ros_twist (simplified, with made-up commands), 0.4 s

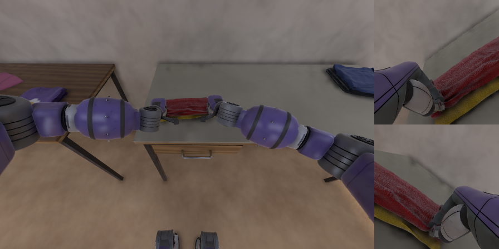R 618 -112 817, 34 2 -94, 94 6 34, 0, tips 15 39 124, 22 51 126, 3 49 125, -12 47 122. L 599 114 817, 35 2 -94, -94 -6 -35, 0, tips 17 -41 125, 22 -54 127, 5 -49 126, -13 -47 121. Base. Head 0 52. Camera 174 0 1265, 62 0 -78, 0 -100 0

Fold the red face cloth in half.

right_twist: {linear: {x: -0.036, y: 0.001, z: -0.002}, angular: {x: 0.00, y: 0.00, z: -0.02}}
right_gripper: {position: 0.000}
right_thumb: {thumb_x: 0.000, thumb_y: 0.000, thumb_z: 0.000}
right_index: {index_x: 0.000, index_y: 0.000, index_z: 0.000}
right_middle: {middle_x: 0.000, middle_y: 0.000, middle_z: 0.000}
right_ring: {ring_x: 0.000, ring_y: 0.000, ring_z: 0.000}
left_twist: {linear: {x: -0.026, y: 0.001, z: -0.001}, angular: {x: 0.02, y: 0.02, z: -0.02}}
left_gripper: {position: 0.000}
left_thumb: {thumb_x: 0.000, thumb_y: 0.000, thumb_z: 0.000}
left_index: {index_x: 0.000, index_y: 0.000, index_z: 0.000}
left_middle: {middle_x: 0.000, middle_y: 0.000, middle_z: 0.000}
left_ring: {ring_x: 0.000, ring_y: 0.000, ring_z: 0.000}
cmd_vel: {linear: {x: 0.000, y: 0.000}, angular: {z: 0.000}}
head: {pan: 0.00, tilt: 0.00}
